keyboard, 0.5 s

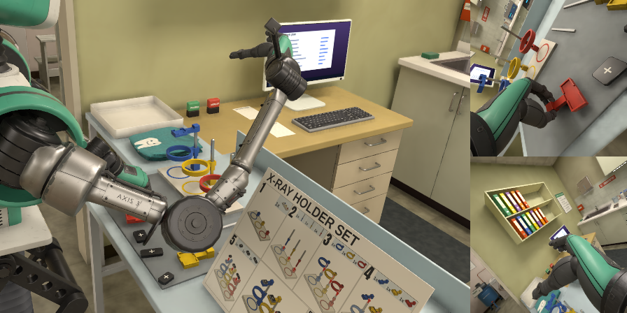R 61 261 1087, -65 16 75, 69 -28 66, 96, tips 15 -12 123, 21 106 124, 4 106 125, -13 107 122, -28 104 102. L -232 757 1161, -9 97 24, -94 0 -35, 13, tips 15 -32 124, 24 -60 126, 7 -61 125, -10 -41 58, -22 -41 53. Base. Camera 1614, 3 45 89, 100 -8 0

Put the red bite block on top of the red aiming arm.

L> d33 r81 w9 e14 x13 ring 0 -1 -1 little 0 -1 -2
